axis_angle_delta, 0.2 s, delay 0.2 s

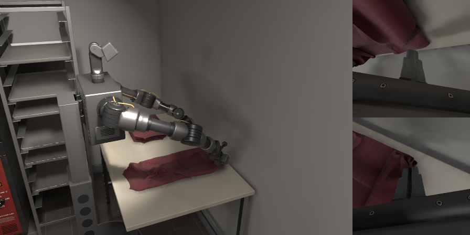R 737 -182 46, 55 37 -74, 60 -80 4, 4. L 732 58 48, 51 -41 -75, 67 74 5, 0. Base. Camera -145 -1463 1079, 36 83 -43, 92 -40 1

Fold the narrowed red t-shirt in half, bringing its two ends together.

right position: 0.0 0.0 0.0; gripper: 0.6
left position: 0.6 0.6 -0.2; rotation: -0.34 0.01 0.94 8.4; gripper: 5.0
base: 0.0 0.0 0.0
